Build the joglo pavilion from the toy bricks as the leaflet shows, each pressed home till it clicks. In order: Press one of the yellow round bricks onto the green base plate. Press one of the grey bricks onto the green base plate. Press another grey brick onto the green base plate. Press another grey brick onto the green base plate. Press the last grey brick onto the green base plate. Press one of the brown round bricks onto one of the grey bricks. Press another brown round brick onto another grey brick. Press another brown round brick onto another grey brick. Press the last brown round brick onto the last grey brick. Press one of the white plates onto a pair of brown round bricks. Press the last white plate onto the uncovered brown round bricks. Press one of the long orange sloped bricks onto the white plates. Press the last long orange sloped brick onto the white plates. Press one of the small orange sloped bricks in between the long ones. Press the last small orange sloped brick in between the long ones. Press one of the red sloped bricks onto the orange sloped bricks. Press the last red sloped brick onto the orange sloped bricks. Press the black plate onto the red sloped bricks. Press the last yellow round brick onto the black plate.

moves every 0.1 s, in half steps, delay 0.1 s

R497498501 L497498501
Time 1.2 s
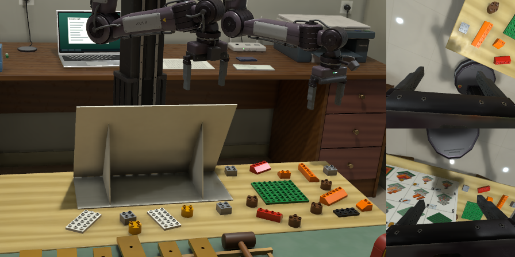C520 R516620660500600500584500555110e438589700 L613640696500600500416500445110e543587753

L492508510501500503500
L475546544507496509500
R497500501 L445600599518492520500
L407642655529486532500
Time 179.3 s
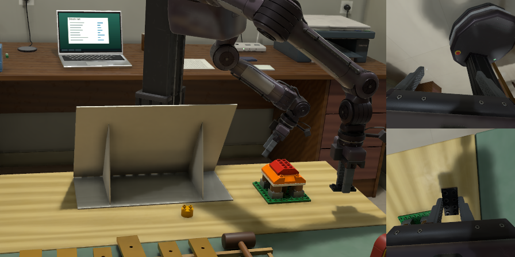C520 R610668608501600500508499400031e550555592 L582713773450587499483490402110e534617759

R441462538501566502500
R441468538500568500500
R441474538500568500500
R440478539501568502500
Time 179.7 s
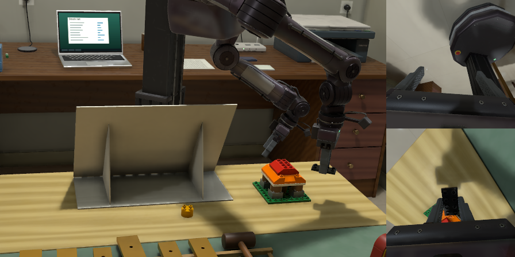C520 R597659616501600500459500409031e540553585 L582713773450587499483490402110e534617759

R440484539501570502500
R440488539500570500500e473508489
R441494538500564500500e480504492
R448498534501558502500
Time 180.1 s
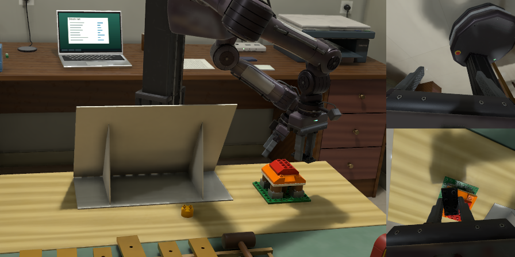C520 R584655624500600500418500442031e532555582 L582713773450587499483490402110e534617759

R463510523501544502500
R477520516500526500500
R488522508500514500500
R495518503
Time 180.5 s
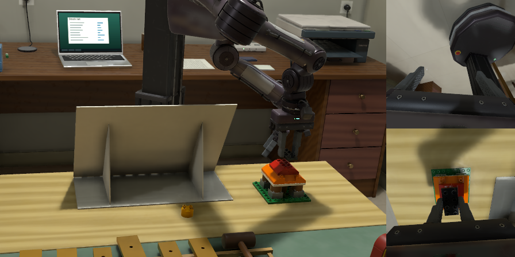C520 R575657630500600500404500472031e529557581 L582713773450587499483490402110e534617759

R498508501
hold
R497500502
hold
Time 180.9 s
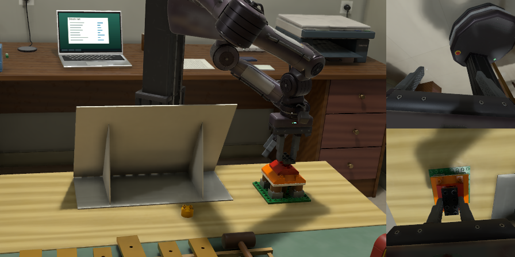C520 R575660630500600500403500474031e530559581 L582713773450587499483490402110e534617759

hold
hold
R498506501
R498514501499502498500
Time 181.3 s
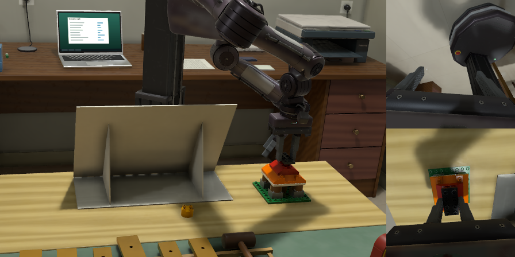C520 R575660630500600500403500474031e530559581 L582713773450587499483490402110e534617759

R498512501
R498506501
R500502500
R498502501
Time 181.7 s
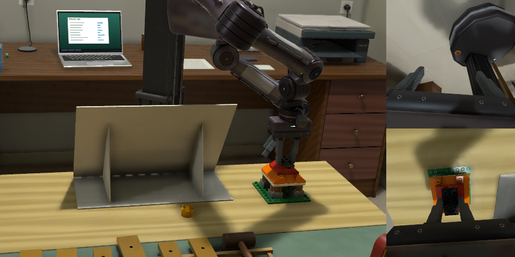C520 R575663630500600500403500475031e530560582 L582713773450587499483490402110e534617759

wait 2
R498508501
R498512501
R498516501
R498520501
R498524501
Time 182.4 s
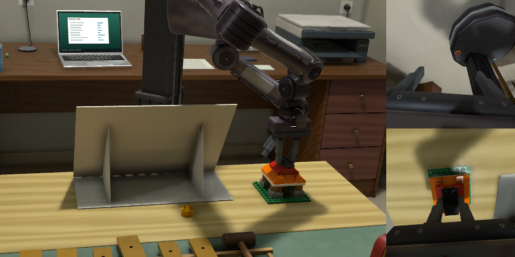C520 R575663630501600499403500475031e530560582 L582713773450587499483490402110e534617759

R498528501
R498524501
hold
hold
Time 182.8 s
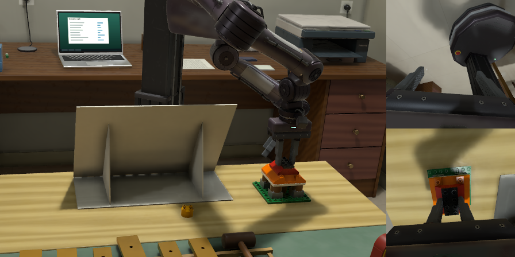C520 R575663630500600499403500475031e530560582 L582713773450587499483490402110e535617759

R498512501502500499510
R497502499502500499514
R498500501
R498500501
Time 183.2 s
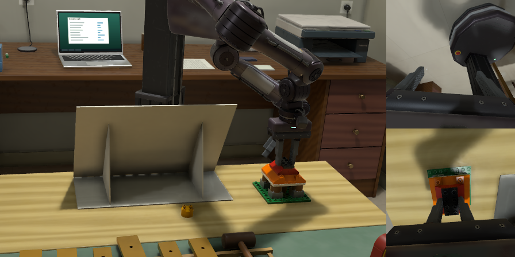C520 R575663630500600500403500475031e530561582 L582713773450587499483490402110e534618759

hold
R496498501500500500500
hold
R500496500
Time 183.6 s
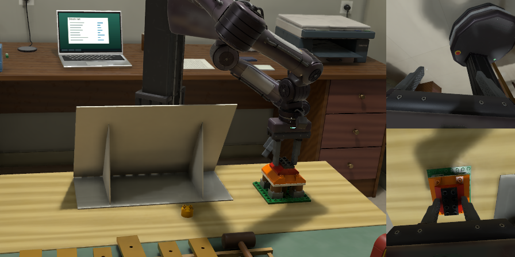C520 R575664630500600500403500475045e530560582 L582713773450587499483490402110e534617759

R500482500
R497464499500500500505
R489456488
R479458473503500501500
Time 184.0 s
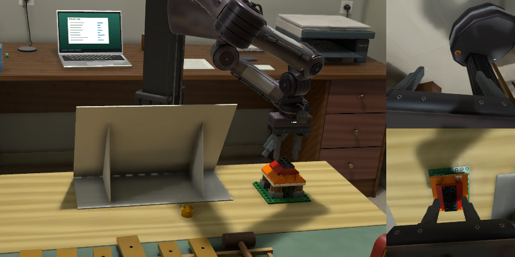C520 R574658630500600500403500475045e529559581 L582713773450587499483490402110e534617759

R462476448
R446494428503502501500
R427504422506504501500
R412508422504504502500
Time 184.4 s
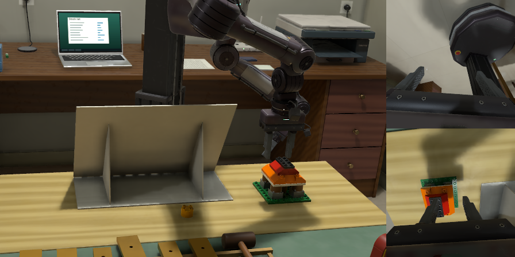C520 R565654617500600502403500476050e514554577 L582713773450587499483490402110e534617759

R401512434500508500500
R394516449499510498500
R392520456497512499500
R391526458497514499500
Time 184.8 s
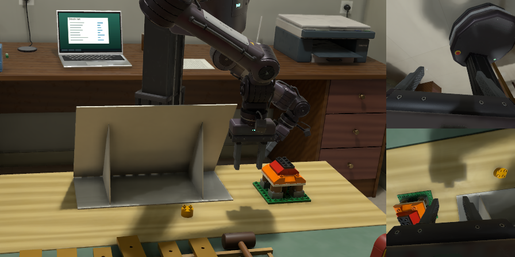C520 R543657603500600503402501482050e487548577 L582713773450587499483490402110e534617759

R392530460497514499500
R395534460497512499500e433474529
R403536465497510499500e448480526
R415538471497510499500e466488518
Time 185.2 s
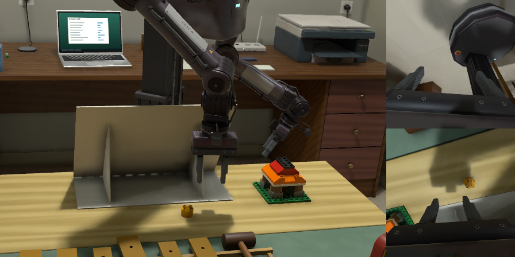C520 R519665593500600501400500492050e469542584 L582713773450587499483490402110e534618759

R440534480498508501500
R466528489498504501500
R486516497
R496504501
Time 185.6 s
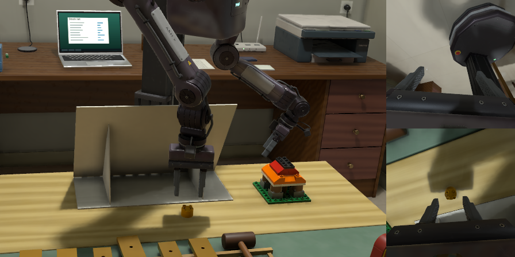C520 R508672589500600500400500497050e465540586 L582713773450587499483490402110e535617759

hold
hold
hold
hold
R502498503
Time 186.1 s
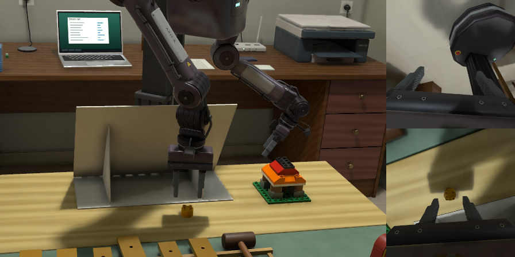C520 R507672589500600500400500497050e465540586 L582713773450587499483490402110e535617759

hold
hold
hold
R499514503
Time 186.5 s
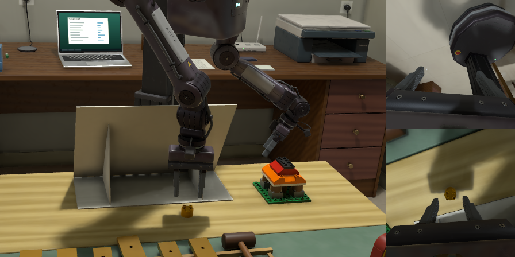C520 R508672589500600500400500497050e465540586 L582713773450587499483490402110e535617759

R501532502
R501542502
R501546502
R498536504
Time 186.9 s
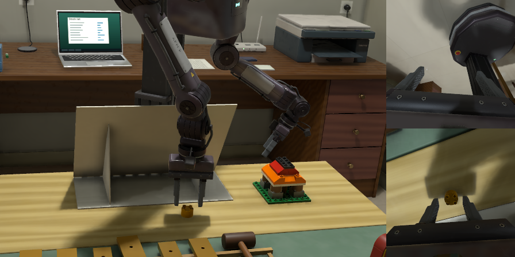C520 R508680589500600500400500497050e471543583 L582713773450587499483490402110e535617759

R498522504
hold
R498500501
hold
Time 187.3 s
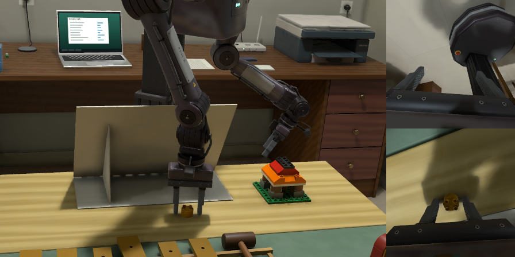C520 R508684589500600500400500497050e477546581 L582713773450587499483490402110e535617759

R500498500500500500460
R499498503500500500460
R499498503500500500460
hold
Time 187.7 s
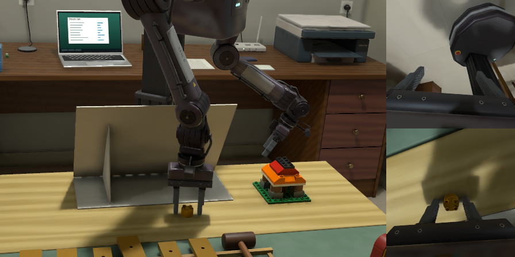C520 R508684589500600500400500497044e477546581 L582713773450587499483490402110e535617759

R498500501497500499463
hold
R499500503500500500500
hold
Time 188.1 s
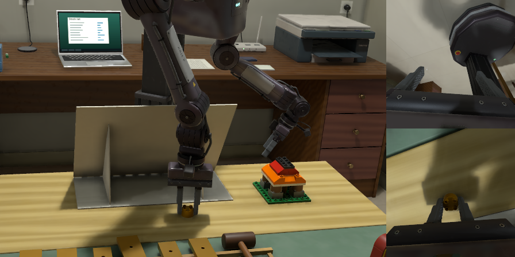C520 R508684589500600499400500497030e476546581 L582713773450587499483490402110e535617759

hold
hold
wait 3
R498480501
R501460502
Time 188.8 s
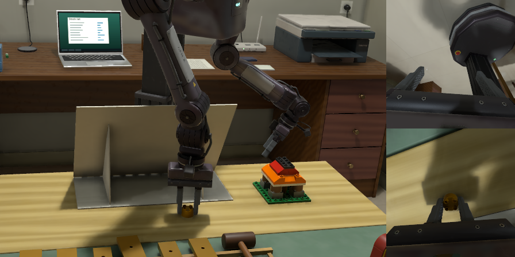C520 R508684589500600500400500497030e477546581 L582713773450587499483490402110e535617759

R506440505
R517428510500498500500
R545434520503494501500
R574448529503492501500
